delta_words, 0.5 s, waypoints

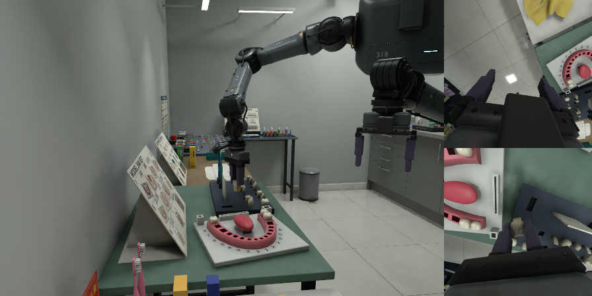R 56 331 1092, 1 100 0, -58 0 81, 28. L 385 168 695, 0 100 0, -86 0 51, 94. Base. Camera 467, 0 18 98, 100 1 0

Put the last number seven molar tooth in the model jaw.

R left 27 up 16 near 70 cw 33 close 27
